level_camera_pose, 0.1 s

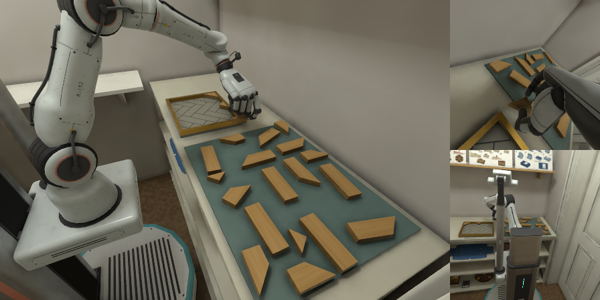R 74 416 760, 1 100 -1, 70 -2 -72, 21, tips 24 37 155, 24 95 157, 9 64 89, -15 61 80, -31 59 72. Base. Camera 1326, 0 61 79, 100 0 0
R518604440501600499570498428021t500500500i500500500m500500500r500500500l500500500 B500500500

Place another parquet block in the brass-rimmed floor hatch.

R513604454501600501584500445006t501512496i502488495r500500499l501500500
